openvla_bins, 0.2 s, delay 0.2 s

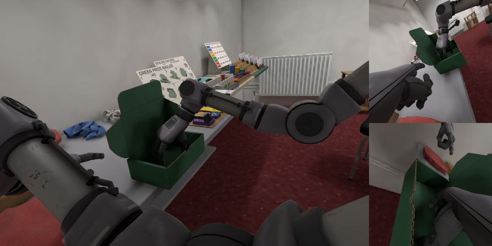R -40 114 702, 2 88 47, -86 25 -44, 66, tips 14 6 124, 24 88 125, 5 88 125, -11 41 64, -27 38 58. L -222 154 446, 13 82 56, -6 57 -82, 0, tips 31 -82 89, 30 -143 98, 5 -27 84, -11 -38 59, -27 -36 54. Base. Camera 1150, -11 -93 -36

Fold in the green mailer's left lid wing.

128 128 128 128 128 128 175 128 128 128 128 128 128 128 128 128 128 128 128 128 128 128 126 125 144 132 130 128 0 128 128 128 128 128 128 128 127 125 128 128 128 128 128 128 128 128 128
